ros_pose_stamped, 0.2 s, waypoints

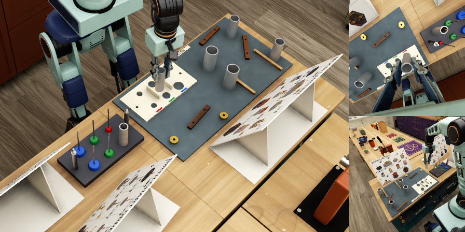R 478 -57 231, 0 0 -100, -12 -99 0, 27. Base. Camera 1296 -801 1539, -41 42 -81, 62 78 9
pose: {position: {x: 0.4785, y: -0.0568, z: 0.2307}, orientation: {x: -0.998, y: 0.061, z: 0.000, w: 0.002}}
gripper: {position: 0.0266}
base: {forward: 0.0000, left: 0.0000, turn_left: 0.000}

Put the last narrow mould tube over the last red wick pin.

pose: {position: {x: 0.4672, y: -0.1086, z: 0.2348}, orientation: {x: -0.998, y: 0.061, z: 0.000, w: 0.000}}
gripper: {position: 0.0222}
base: {forward: -0.0001, left: -0.0001, turn_left: 0.000}
